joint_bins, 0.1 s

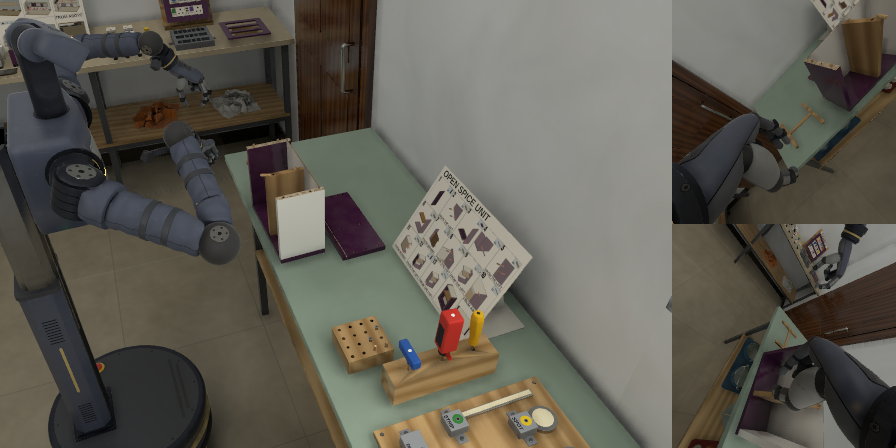R joints 70 38 -62 138 64 -81 7, 388 -37 1141, 34 -8 -94, 19 98 -1, 8, tips 15 30 124, 15 63 125, 6 44 75, -10 40 66, -21 39 59. L joints 50 93 -39 125 85 -63 21, 440 360 1161, 0 0 -100, -97 26 0, 36, tips 15 -21 124, 23 -72 125, 6 -72 125, -10 -40 66, -22 -39 60. Torso joints 797. Base. Camera 163 -1445 2086, 31 72 -63, 92 -39 1

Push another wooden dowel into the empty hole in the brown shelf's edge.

127 125 121 131 109 125 130 22 128 128 128 128 128 128 128 128 128 128 128 128 128 128 128 128 128 128 128 128 128 128 95 128 128 128 128 128 128 128 128 128 128 128 128 128 128 128 128 128 128 128
